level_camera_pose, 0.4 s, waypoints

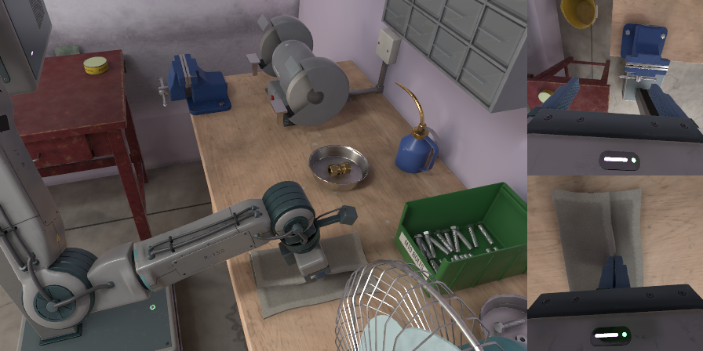R 113 674 452, 34 94 8, 22 1 -97, 1. L -237 387 1214, 0 100 0, 26 0 -96, 110. Camera 714, 1 68 73, 100 -1 0
R528668363534594508522501403001 L441597554500600500526500404110

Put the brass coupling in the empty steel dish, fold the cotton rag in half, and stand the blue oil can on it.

R532671348533594508522500403000 L441597553500600500526500404110
